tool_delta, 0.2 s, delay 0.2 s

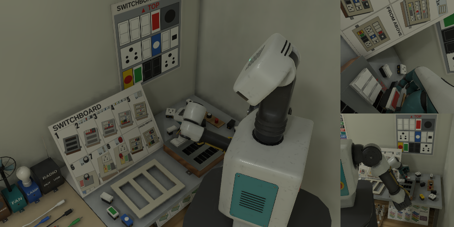R 76 953 1092, 34 89 31, -69 1 73, 25, tips 16 19 124, 16 73 126, 6 45 63, -10 43 56, -22 42 51. Base. Camera 1051, 0 63 78, 100 0 0

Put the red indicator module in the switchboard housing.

R502499504500500501485t501523495i502478494m500500500r500500500l500500500 B500500500
